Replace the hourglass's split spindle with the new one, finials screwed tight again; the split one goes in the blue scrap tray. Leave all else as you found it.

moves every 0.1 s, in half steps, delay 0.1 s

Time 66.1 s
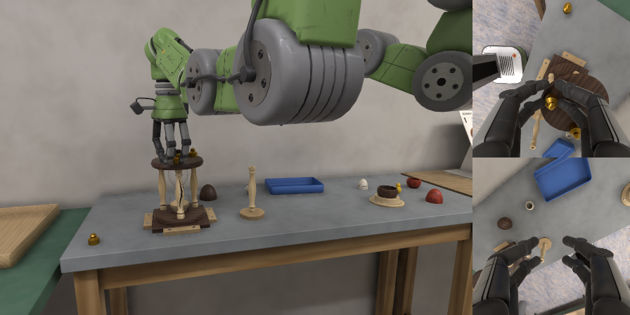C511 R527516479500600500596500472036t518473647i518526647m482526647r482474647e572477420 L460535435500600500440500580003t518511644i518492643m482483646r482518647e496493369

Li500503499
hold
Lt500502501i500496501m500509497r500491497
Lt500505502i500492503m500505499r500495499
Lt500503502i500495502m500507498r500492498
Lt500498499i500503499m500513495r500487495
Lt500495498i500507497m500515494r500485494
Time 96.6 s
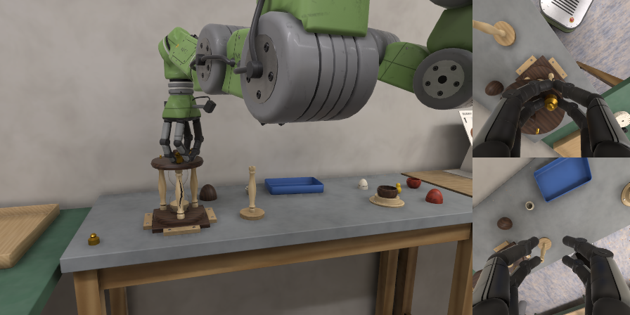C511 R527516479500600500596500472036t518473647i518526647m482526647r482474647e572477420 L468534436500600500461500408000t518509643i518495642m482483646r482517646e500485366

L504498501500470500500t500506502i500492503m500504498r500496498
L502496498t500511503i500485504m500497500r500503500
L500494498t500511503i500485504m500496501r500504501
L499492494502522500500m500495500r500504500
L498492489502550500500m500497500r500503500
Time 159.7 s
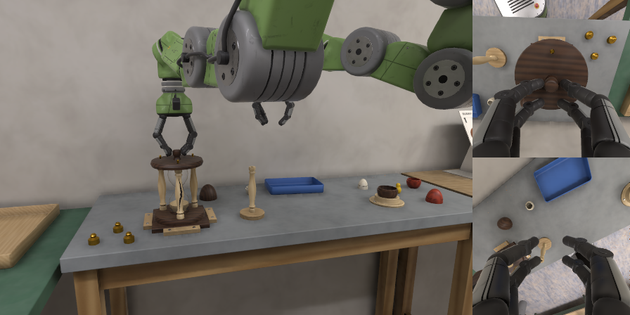C511 R527516479500600500596500472036t518473647i518526647m482526647r482474647e572476420 L460533453500600500403500476024t519521647i518481647m482482647r482517647e492482384

Lt500497500i500504499m500503499r500496499
Lt500490497i500514495m500512495r500488495
Lt500496500i500505500m500502500r500499500
Lt500501500i500499500m500498501
Lt500494498i500508497m500503499r500496498
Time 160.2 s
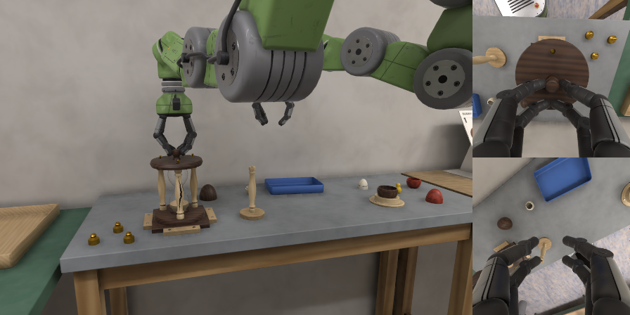C511 R527516479500600500596500472036t518473647i518526647m482526647r482474647e572476420 L460533453500600500403500476018t519518646i518484646m482490645r482509645e492483384

L501496496t500487495i500518492m500515493r500484493
L501484496t500483493i500524489m500521489r500478489
L500468498m500516492r500484492
L500456498t500484494m500516492r500484492
L501452496i500523490
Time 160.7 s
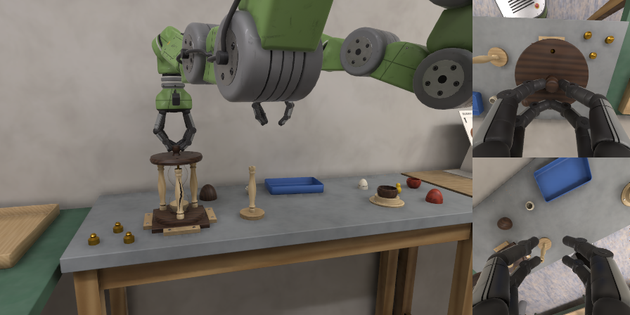C511 R527516479500600500596500472036t518473647i518526647m482526647r482474647e572476420 L460529454500600500403500476015t519517646i518485645m482493643r482504643e492481384

L493456493
R499498496 L482464488t500484493
R489502494500498500500 L462480476
R478504490500494500500 L441492466
R459506482500490500500 L423498455
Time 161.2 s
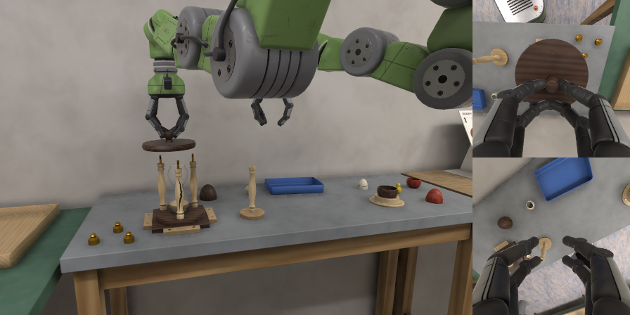C511 R526517479500600500596500473036t518473647i518526647m482526647r482474647e572476420 L454521451500600500403500476015t519516646i518485646m482493643r482504643e490475383

R444508475502488500500 L413498445
R431512467500486500500 L412500438
R424512461500482500500 L415500435
R421512456500482500500 L419498432
R423514453502482502500 L424498430
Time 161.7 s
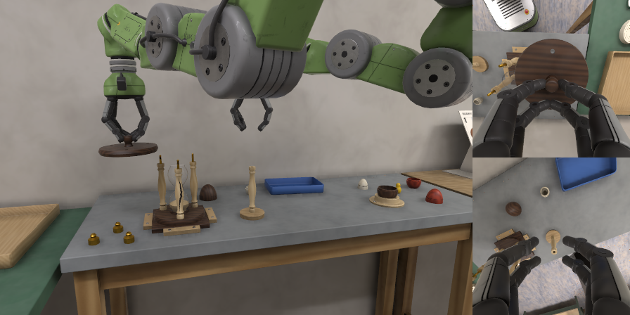C511 R509520472501600500599499485037t518473647i518526647m482526647r482474647e564478420 L432521437500600500403500476015t519516646i518485646m482493643r482504643e480476378

R424514449502482502500 L432498432
R427514445500482502500 L443498438
R428512441500482502500 L458498453
R430514440500482502500 L473498468
R430514438500482502500 L489496484
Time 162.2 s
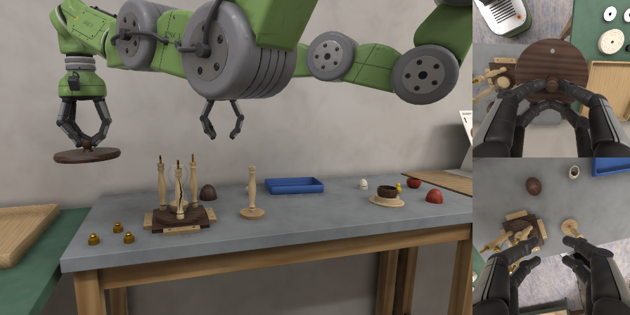C511 R489524458501600500600499501037t518473647i518526647m482526647r482474647e553479417 L416522422500600501403501477015t519516646i518485646m482493643r482504643e472476371

R433514434500482502500
R436514431502482502500
R440514428502482502500
R448512431500484502500
R457508439500488502500
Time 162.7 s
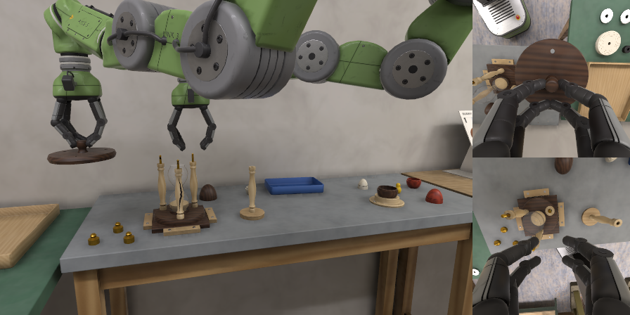C511 R471528441501600500598499517037t518473647i518526647m482526647r482474647e542480411 L415522421500600500403500476015t519516646i518485646m482493643r482504643e471477370

R470506456500490502500
R483504470500494502500
R494500487
hold
hold
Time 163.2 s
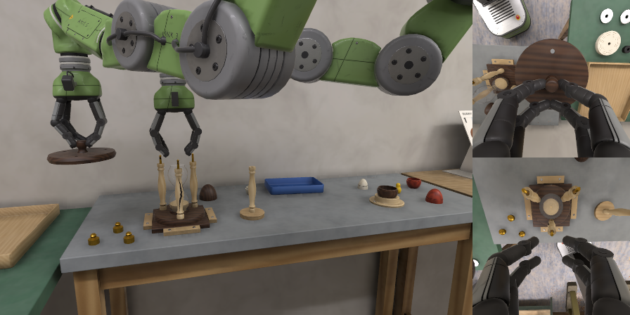C511 R464529432501600500597499523037t518473647i518526647m482526647r482474647e537480407 L415522421500600500403500476015t519516646i518485646m482493643r482504643e471476370

hold
hold
R504500499
hold
R506500501 L506496499
L508496501
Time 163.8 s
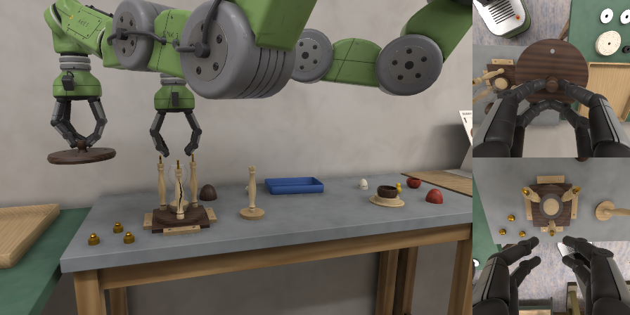C511 R464529432500600500597500523037t518473647i518526647m482526647r482474647e537480407 L415522421500600500403500476015t519516646i518485646m482493643r482504643e471476370

hold
R506498499
hold
hold
R504512501t500502499i500498499m500498499r500502499
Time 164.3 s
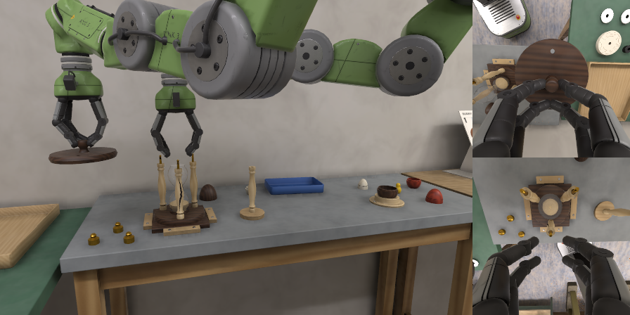C511 R465530433500600500597500523037t518473647i518526647m482526647r482474647e537480407 L415522421500600500403500476015t519516646i518485646m482493643r482504643e471476370

R504528501t500506499i500491498m500491498r500509498
R504546501t500501500i500498500m500498500r500502500e498510502 Le493508505
R504552501t500506499i500491498m500491498r500508498
R506546501t500499501i500503501m500503501r500497501
R506532499t500501501i500499501m500499501r500501501
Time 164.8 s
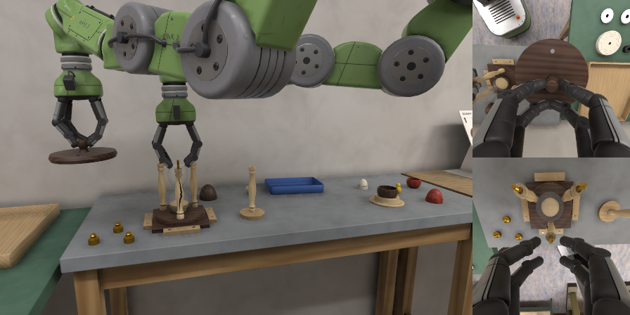C511 R465538433501600500597499523028t518477646i518521646m482521646r482479646e538483407 L415521421500600500403500476015t519516646i518485646m482493643r482504643e471478370

R504516499500498502500t500505500i500498501m500498501r500502501
Rt500507500
Ri500495500m500495500r500505500
Rt500504500i500495500m500495500r500504500
Rt500499500r500504500
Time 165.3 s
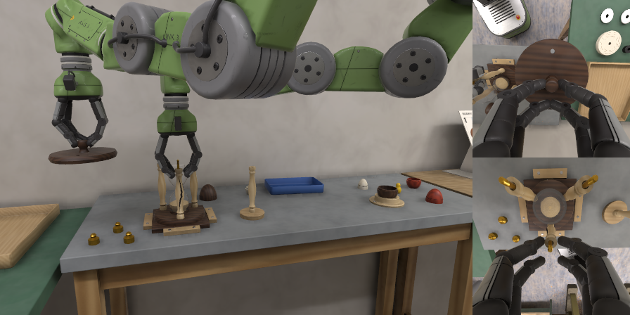C511 R465543433500600500597500524018t518483647i518517646m482517646r482482646e538486407 L415522421500600500403500476015t519516646i518485646m482493643r482504643e471478370

Rt500502499i500497499m500498499r500502499
Rt500508497i500490496m500492496r500509496
Rt500514494i500484493m500485493r500515493
Rt500515494i500481492m500484493r500516493
hold
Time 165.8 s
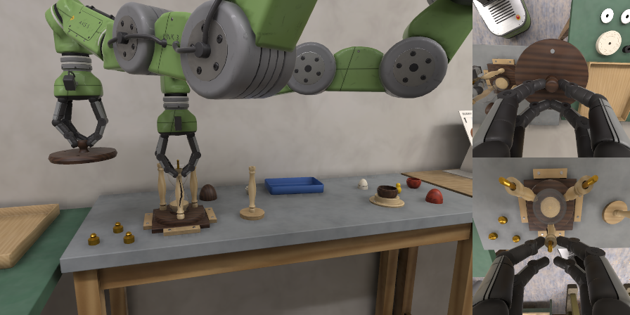C511 R465543433500600500597500524015t518485646i518515646m482508643r482492643e538486407 L415522421500600500403500476015t519516646i518485646m482493643r482504643e471478370

Ri500481492
R504496499t500509497i500487495m500497499r500503499
Rt500506498i500492497m500502501r500498501
hold
Rr500499501
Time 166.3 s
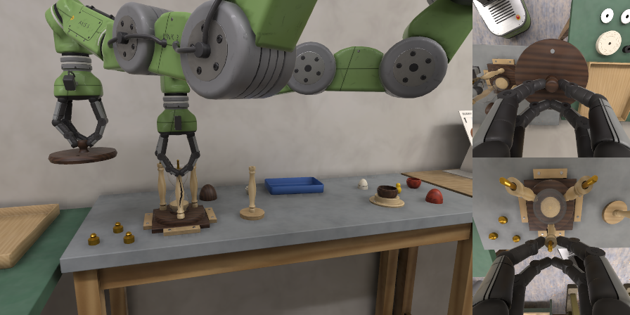C511 R465542433500600500597500524015t518485646i518515646m482507643r482493643e538486407 L415522421500600500403500476015t519516646i518485646m482493643r482504643e471478370

hold
R504490501
R504474501
R504452499
R504434499
R504422499
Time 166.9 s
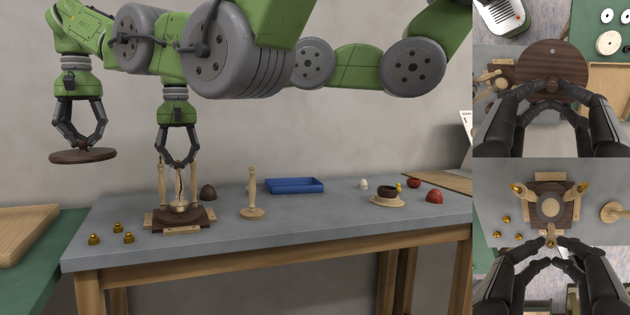C511 R465536433500600500597500524015t518485646i518516646m482508643r482492644e538483407 L415522421500600500403500476015t519516646i518485646m482493643r482504643e471478370

R504416499
R504414499t500508497i500489496m500498499r500503499
R504414501t500509497i500487495m500496499r500505498
R504416499t500508497i500489496m500498499r500502499
R504418499t500506498i500491497m500500501r500499500e485456505 Le497496504
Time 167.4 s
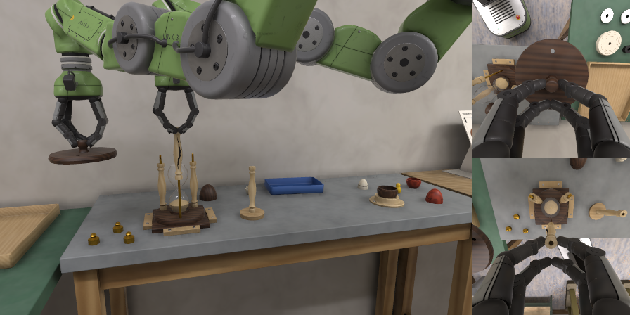C511 R465515433500600500597500524014t518485646i518515646m482507643r482493643e537471408 L415522421500600500403500476015t519516646i518485646m482493643r482504643e471478370

R506426501500502500500r500499500e486464508
R509444508t500507498i500490497m500499500r500501500e488470510
R514466523500506500500t500506498i500491497m500500499r500501500e495480515
R523490541500512498500e502496523
R533502563500518498500
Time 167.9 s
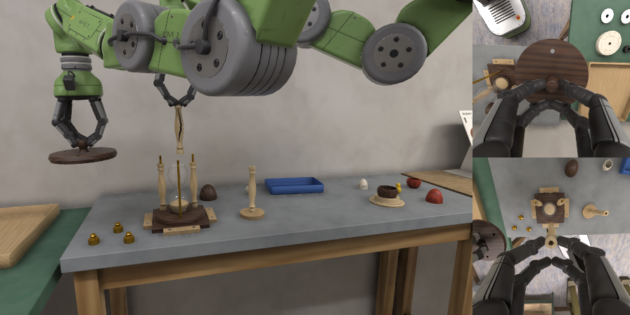C511 R466501436500600500598500521015t518485647i518516646m482507643r482492644e536462409 L415522421500600500403500476015t519516646i518485646m482493643r482504643e471477370

R542506579500522500500
R551506587500524500500
R557508588500526500500
R561508585500526500500
R564508583502526500500
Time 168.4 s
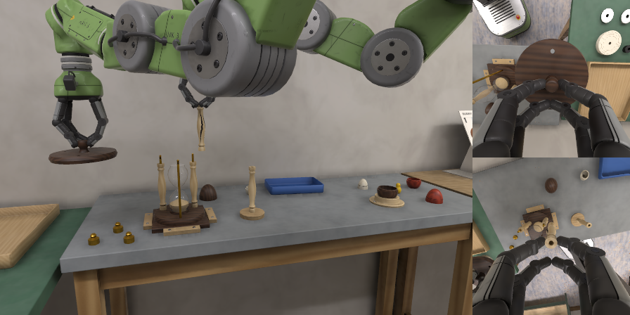C511 R478503457500600499600500500015t518485647i518516646m482508643r482493644e541464419 L415522421500600500403500476015t519516646i518485646m482493643r482504643e471477370

R566508582502526500500
R569508578502526500500
R571508575500524500500
R574508573500526498500
R576506571500526498500
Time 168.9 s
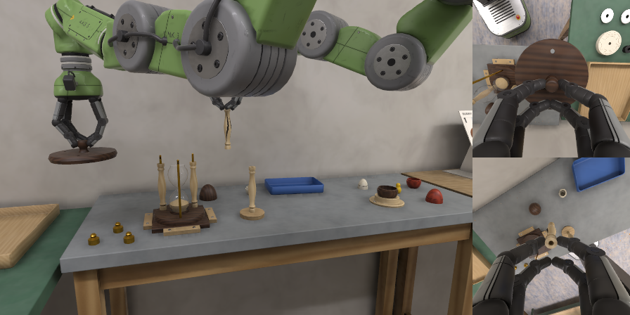C511 R494505478500600500597500478015t518485647i518516646m482508643r482493644e549467428 L415522421500600500403500476015t519516646i518485646m482493643r482504643e471477370

R579508568500526500500
R582508562502526500500
R584508559502526498500
R587508557500526498500
R588508553500526500500
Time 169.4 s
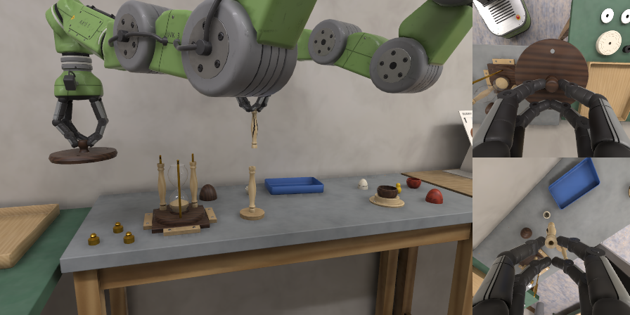C511 R515508495500600500589500455015t518485647i518516646m482508643r482493644e559469435 L415521421500600500403500476015t519516646i518485646m482493643r482504643e471477370

R588508549500526500500
R591508546502524500500
R594508542500524498500
R594508538500526498500
R593510536500528500500
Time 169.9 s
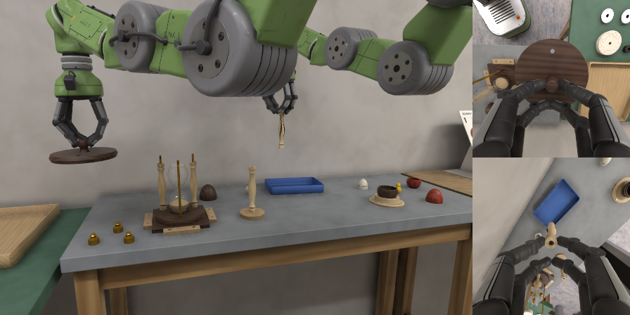C511 R538510508500600500577500436015t518485647i518516646m482508643r482493644e569471441 L415521421500600500403500476015t519516646i518485646m482493643r482504643e471477370

R592518532500532500500
R585530526500536498500e537518511
R575544522500542498500e532522504
R560558517500548500500
R544570515502552500500
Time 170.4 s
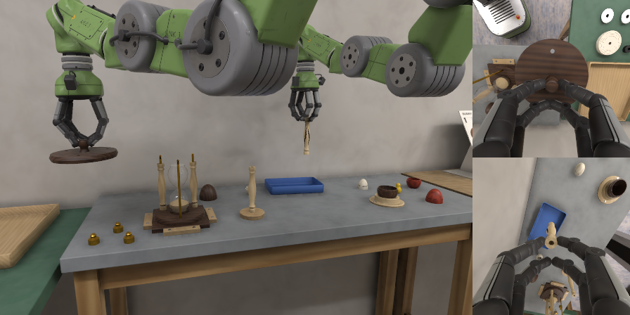C511 R559518515500600499552499415015t518485647i518516646m482508643r482493644e580475444 L415521421500600500403500476015t519516646i518485646m482493643r482504643e471477370

R527574509502552498500
R511572504500546498500t500508497i500489496m500497500r500502499
R504556503500536500500t500509496i500487495m500495499r500504498
R502540500502524500500t500508497i500489496m500497500r500502499 L501498496
R500520500502514500500t500506498i500491497m500501500r500499500
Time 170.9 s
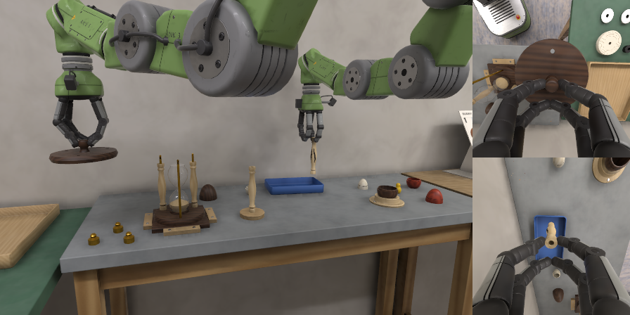C511 R564536518500600499515499401014t518485646i518516646m482506643r482493643e582489445 L415521421500600500403500476015t519516646i518485646m482493643r482504643e471477370

R500508498m500501500
hold
hold
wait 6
R499498494
hold
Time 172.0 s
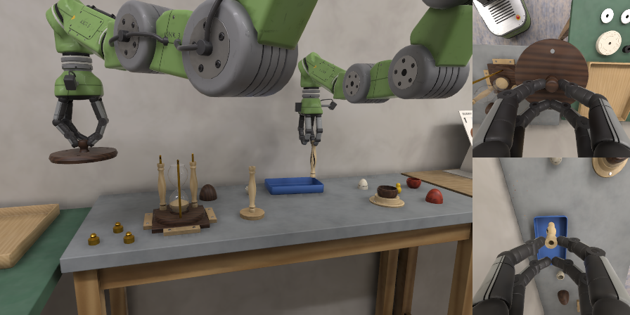C511 R564538518500600500511500401015t518485647i518516646m482507644r482492644e583491445 L415521421500600500403500476015t519516646i518485646m482493643r482504643e471477370

hold
hold
R494504499501500494500
R486512497502500488500
R474522495504498480500
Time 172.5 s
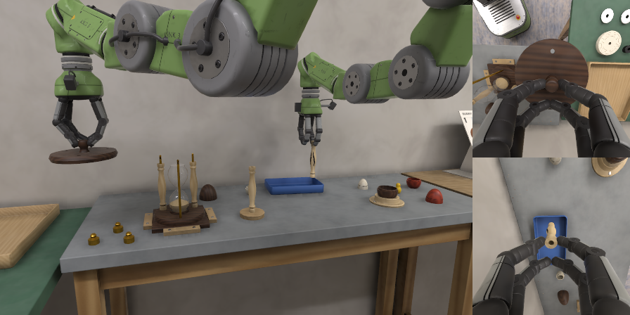C511 R563538518501600500511500401015t518485647i518516646m482507644r482492644e582491445 L415521421500600500403500476015t519516646i518485646m482493643r482504643e471477370

R469528494503500474500
R463532493504500468500
R461534493504500466500
R461536491504500466500t500508497i500489496m500498499r500503499
R465532491506500469500t500507497i500490496r500502499
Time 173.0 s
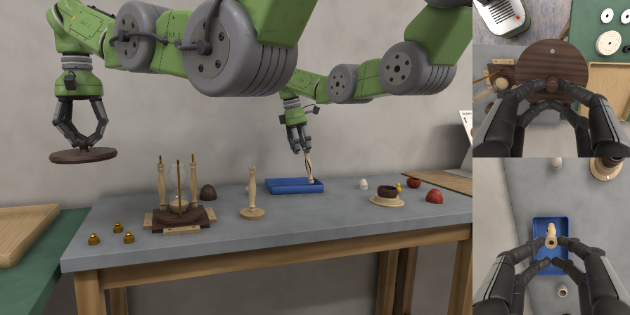C511 R555546517525597502512499401015t518485647i518516646m482507644r482492644e571491445 L415521421500600500403500476015t519516646i518485646m482493643r482504643e471477370

R467528492506500469500t500508497i500488496m500497499r500504499
R469524492505500472500t500510496i500486494m500495498r500505498
R471518492504498480500t500511495i500484493m500493497r500507497
R471516492t500512495i500482492m500492496r500508496
R471516492501500506500t500508497i500488496m500498499r500502499
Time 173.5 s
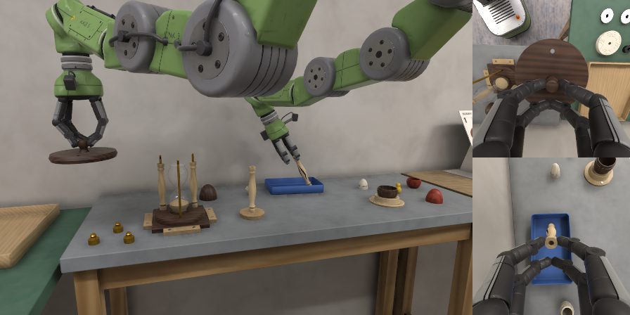C511 R547553516549587505512500401014t518485646i518515646m482506643r482494643e558486448 L415522421500600500403500476015t519516646i518485646m482493643r482504643e471477370

R471516492499500516500t500506498i500491497m500501500r500499500
R475516493497500526500t500507498i500489497m500499500r500501500
R475518493496500532500t500509497i500487495m500497499r500503499
R479520494497500538500t500508497i500489496m500498499r500502499
R483522495496500540500t500509497i500487495m500496499r500504499
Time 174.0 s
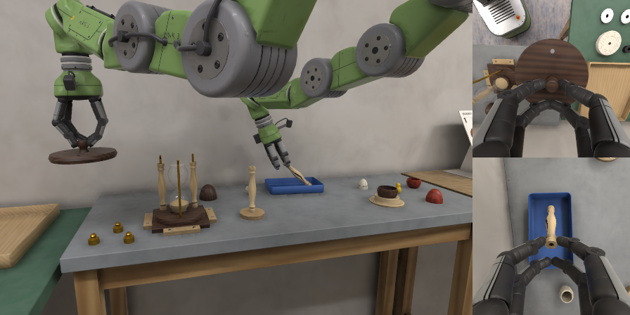C511 R538558515536593504512500401014t518485647i518515646m482507643r482493643e558488448 L415522421500600500403500476015t519516646i518485646m482493643r482504643e471477370

R493526497495500538500t500510496i500486494m500495498r500505498
R500530498495500536500t500511495i500484493m500493497r500507497
R506536499496500530500t500512494i500482492m500491495r500509495
R507540497497500524500t500513494i500482492m500491495
R505540497499500514500t500511495i500484493m500489495r500511495
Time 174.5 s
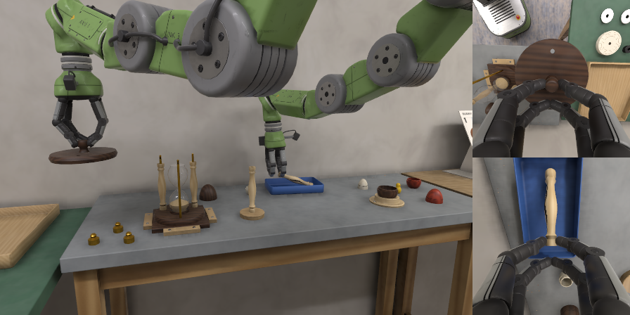C511 R535566515506600500512500401006t518489645i518511645m482506643r482494643e567498446 L415521421500600500403500476015t519516646i518485646m482493643r482504643e471477370

R505540497t500507498i500491497m500490496
R502530498t500494504i500508505m500507504r500493504
Ri500508504
R503498496500500500500t500491504
R502498498t500490505
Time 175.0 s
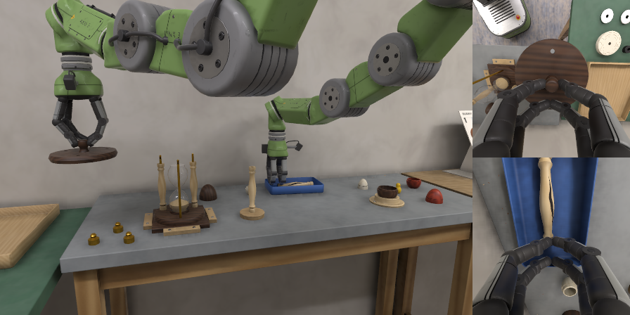C511 R535573515500600501512501401000t519495643i518510646m482509645r482491645e569500446 L415521421500600500403500476015t519516646i518485646m482493643r482504643e471477370

Rt500491504
hold
hold
R503500493t499499500
hold
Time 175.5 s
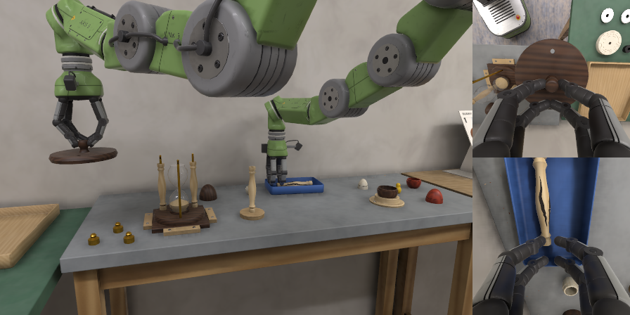C511 R535573516500600501511501401012t519484648i518513646m482512646r482487647e569500446 L415522421500600500403500476015t519516646i518485646m482493643r482504643e471477370

R503490494t499501500
R503476496t500501500
R502452498498498500500t500502499
R502430498498494500500i500501500m500501500r500499500
R503410496500484500500t501496499i500507500m500507500r500493500
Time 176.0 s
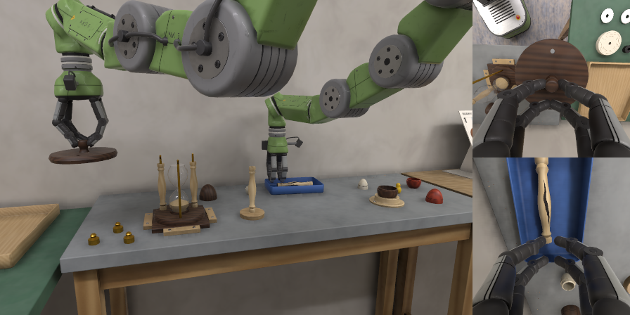C511 R535568516500600500512500401011t518485648i518513646m482512647r482487647e569500446 L415522421500600500403500476015t519516646i518485646m482493643r482504643e471477370

R504402491500474500500t501489500i500512500m500513500r500488500
R499398485498466500500t500486500i500515500m500516500r500485500
R494404480498464500500t500489500
R482418468498464500500
R469438449498466500500
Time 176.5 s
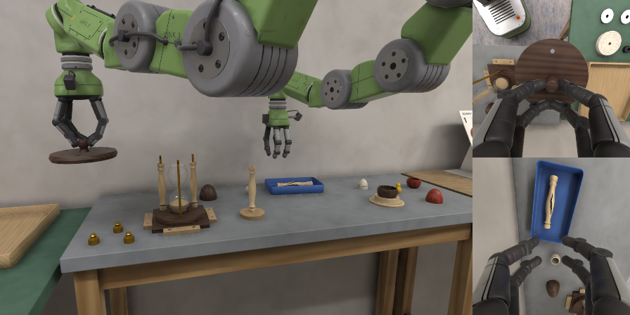C511 R534545514500600500534501406037t518473647i518526646m482527647r482474647e569494445 L415521421500600500403500476015t519516646i518485646m482493643r482504643e471477370

R456460433498470500500
R448480419498474500500
R448492411498478498500
R452496407500480500500
R457498406500478500500
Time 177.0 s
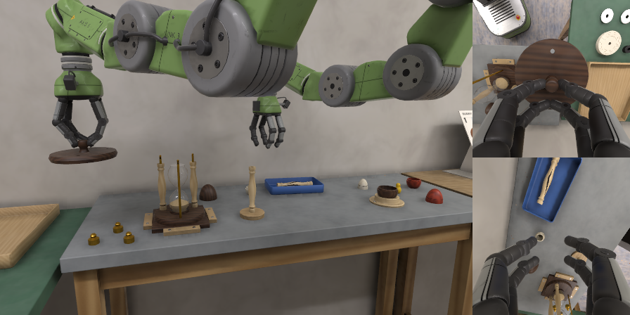C511 R523536497500600500556500417042t519471647i518529646m482529647r482471647e565493435 L415521421500600500403500476015t519516646i518485646m482493643r482504643e471477370

R461500407498478500500
R465500408498480500500
R471500409498480500500
R475498408498478500500 Li501523489
R479498408498478500500
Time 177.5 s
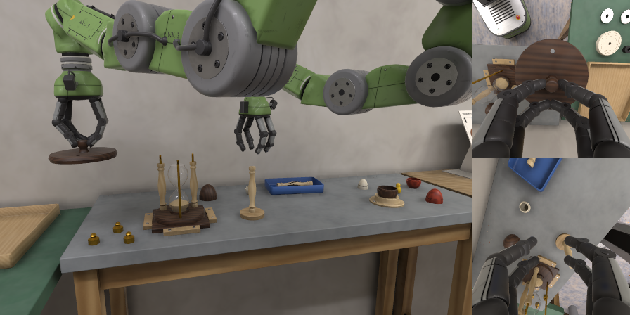C511 R513536474500600501570501429042t519471647i518529646m482529647r482471647e565497420 L415522421500600500403500476015t519516646i518485646m482493643r482504643e471477370

R483498417498482500500
R490500427498484500500
R494500446498488500500
R499500463498492500500
R500498480498496500500
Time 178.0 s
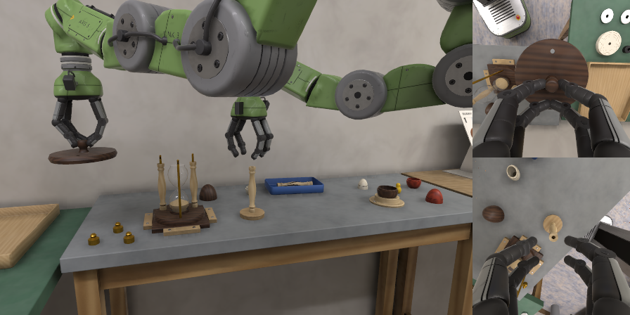C511 R508535454500600500581500441042t519471647i518529646m482529647r482471647e567498410 L415521421500600500403500476015t519516646i518485646m482493643r482504643e471477370

Re507472493
Re507474497
hold
Re507472495
Re507474495
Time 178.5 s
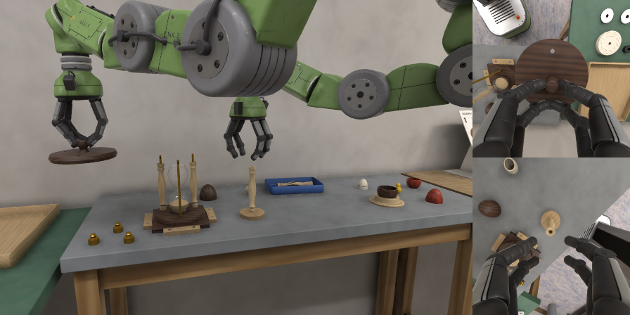C511 R508535452500600499582500442042t519471647i518529646m482529647r482471647e567498409 L415522421500600500403500476015t519516646i518485646m482493643r482504643e471477370

Re507474495
Re507474495
Re507474495
Re507474495
Re507474495
Re507474495
Re507474495
R504500499
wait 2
R504510501t500501500i500499500m500499500r500501500
R506522501
R506536503t500505499i500493499m500493499r500507499e504518499
R506542503t500502500i500498500m500498500r500502500e507518495
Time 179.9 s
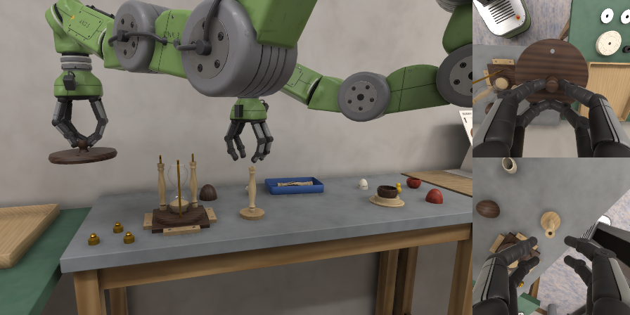C511 R508538452500600499582499442041t519471647i518528646m482529647r482472647e567499409 L415522421500600500403500476015t519516646i518485646m482493643r482504643e471477370

R506538501t500502500i500498500m500497500r500503500 Li501523489
R504526501t500507499i500492498m500492498r500509498 Li501523489
R502510500502498502500t500505500i500496500m500496500r500505500 Li501523489
Rt500509500i500491500m500491500r500509500 Li501523489
R504500499t500502501i500500501m500499501r500500501 Li501523489
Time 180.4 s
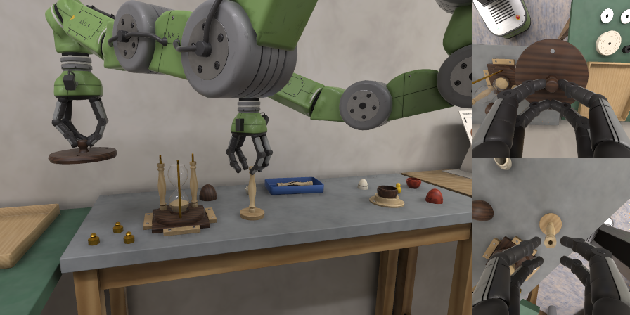C511 R508546453500600500582500443026t519478646i518521645m482521645r482480646e569503408 L415521421500600500403500476015t519516646i518485646m482493643r482504643e471477370

Rt500505498i500493498m500492498r500508498 Li501523489
Rt500502500i500499500m500499500r500501500 Li501523489
R502498498t500504501i500497501m500497501r500504501 Li501523489
Rt500498501i500503501m500498501r500502501 Li501523489
Rm500497501 Li501523489
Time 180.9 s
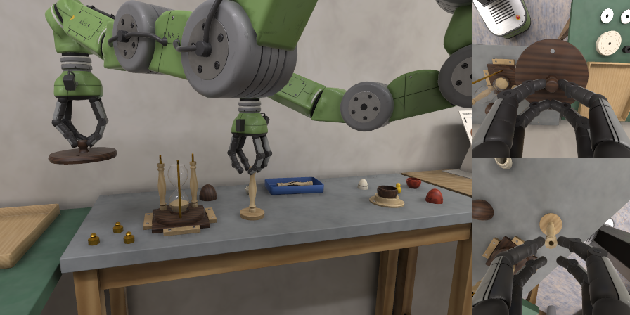C511 R509546453500600500582500443018t519484646i518517646m482517646r482485646e569504408 L415522421500600500403500476015t519516646i518485646m482493643r482504643e471477370

Rt500504498i500495498m500496498r500505498 Li501523489
Rt500512496i500486495m500489495r500512495 Li501523489
Rt500516494i500479492m500483491r500518491 Li501523489
Rt500501500i500498500m500499500r500501500 Li501523489
Rt500505498i500491497m500496499r500503499 Li501523489
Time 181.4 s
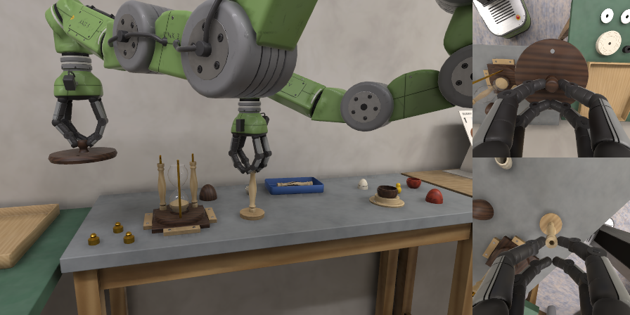C511 R509546452500600500582500443014t519486646i518516645m482507643r482495643e569504408 L415522421500600500403500476015t519516646i518485646m482493643r482504643e471477370

Rt500510495i500484493m500489496r500510495 Li501523489
Rt500512495i500482492m500487494r500513494 Li501523489
Rt500513495i500481493m500487495 Li501523489
R502496498t500512495i500482493 Li501523489
R502484498 Li501523489
R502468498m500488494r500513494 Li501523489
R502450500 Li501523489
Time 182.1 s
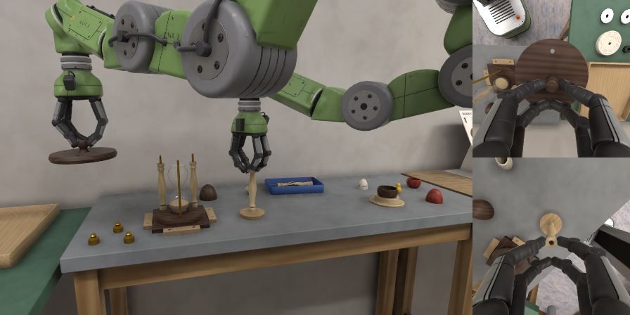C511 R508545453500600500582500443013t519486646i518515646m482506644r482495644e569503408 L415522421500600500403500476015t519516646i518485646m482493643r482504643e471477370

R502434502 Li501523489
R493424507500492500500 Li501523489
R483420515500480498500 Li501523489
R473416523500472498500 Li501523489
R468410527500468500500 Li501523489
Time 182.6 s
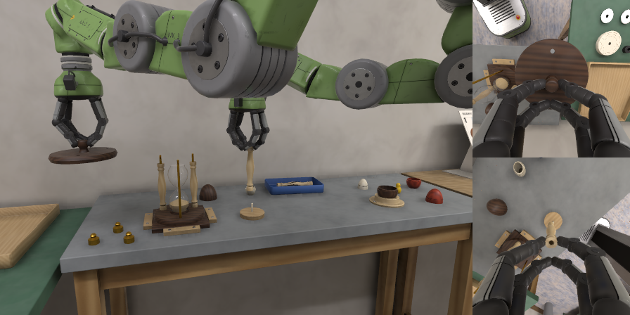C511 R507529454500600500586500449013t519486646i518515646m482506644r482495644e565491410 L415521421500600500403500476015t519516646i518485646m482493643r482504643e471477370

R465410524500466502500 Li501523489
R460414517500464500500 Li501523489
R451424501502462500500 Li501523489
R443438481502460502500 Li501523489
R436458459500460502500 Li501523489
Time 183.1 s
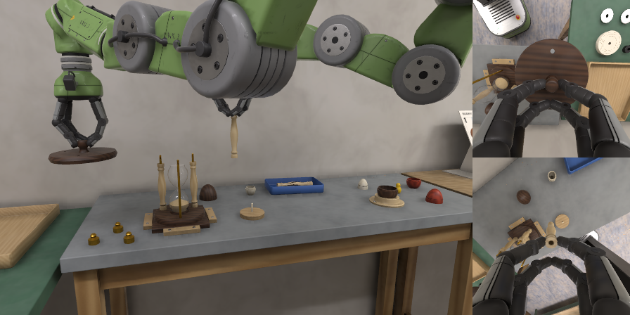C511 R496507459501600500597499477013t519486646i518515646m482506644r482495644e555470417 L415522421500600500403500476015t519516646i518485646m482493643r482504643e471477370

R435476445500464500500 Li501523489
R435490433502468500500 Li501523489
R441496426502470502500 Li501523489
R450498429500472502500 Li501523489
R459498437500476502500 Li501523489
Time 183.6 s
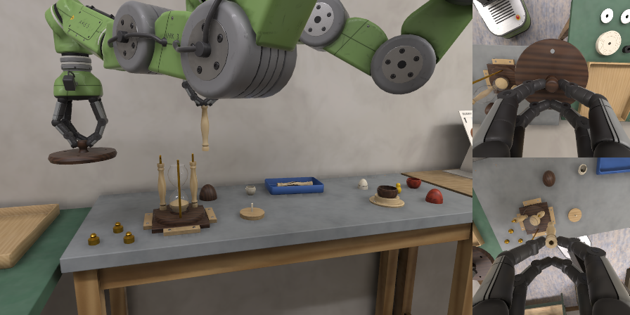C511 R478501445501600500600499509013t519486646i518515646m482506644r482495644e544463413 L415522421500600500403500476015t519516646i518485646m482493643r482504643e471477370

R472500452500482502500 Li501523489
R484500466500488502500 Li501523489
R495498483500494502500 Li501523489
Li501523489
Li501523489
